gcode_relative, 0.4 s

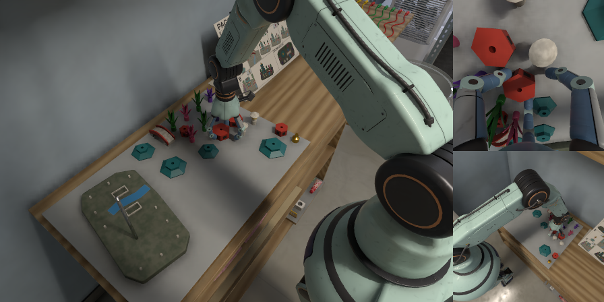R 517 -195 793, 0 0 -100, -56 83 0, 65, tips 0 -40 146, 35 20 147, -36 20 147. Base. Camera 73 374 1516, 40 -52 -75, -79 -61 0

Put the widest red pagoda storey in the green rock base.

G91 G1 X0.0 Y0.0 Z0.0 A0.0 B0.0 C0.0 S48.1
M100 (thumb) 0.0 5.3 -0.8
M100 (index) -9.5 -5.2 -1.9
M100 (middle) 9.0 -4.9 -1.7
